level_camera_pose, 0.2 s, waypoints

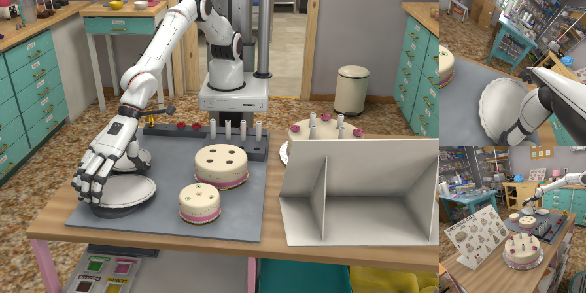R -281 657 930, -2 99 -11, -47 -10 -88, 136, tips 21 -44 155, 30 177 155, 6 177 156, -18 178 151, -42 173 124. Base. Camera 694, -1 50 87, 100 2 0
R430664483498599489453490412136t500500500i500500500m500500500r500500500l500500500 B500500500

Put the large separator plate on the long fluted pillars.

R430666483498599489453489412136i500499500l500500499
